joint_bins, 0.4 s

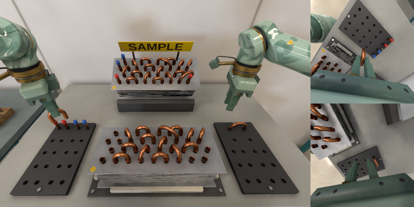R joints 102 45 -84 90 -130 122 -75, 542 -257 208, -1 0 -100, 98 -20 -1, 26. L joints 127 57 -112 104 137 -106 16, 488 310 226, 1 0 -100, 87 48 1, 12. Torso joints 282. Base. Head 0 41. Camera 174 0 526, 76 0 -65, 0 -100 0

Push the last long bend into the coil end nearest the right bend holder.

125 140 118 98 133 110 75 61 147 97 117 150 139 148 215 0 128 128 128 128 128 128
